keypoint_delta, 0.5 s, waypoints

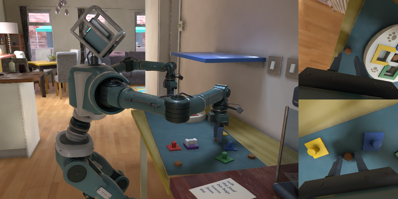R 308 430 1016, 0 100 0, 6 0 -100, 39. L 137 382 1536, 0 100 0, 32 0 -95, 38. Base. Camera 459, 0 24 97, 100 0 0

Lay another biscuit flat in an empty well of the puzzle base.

R500500500501501482499501518 L500500500 B500500500
